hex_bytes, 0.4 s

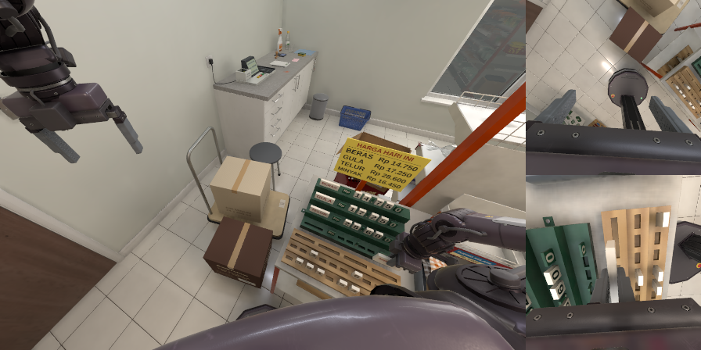R 461 676 193, -1 100 1, -46 0 -89, 11. L -322 233 276, 0 100 0, 97 0 24, 110. Base. Head -14 48. Camera 829, 0 74 67, 100 0 0

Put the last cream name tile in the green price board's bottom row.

3626CC7CC7FE7AD7F1FFF813807806800800800000800800800800800
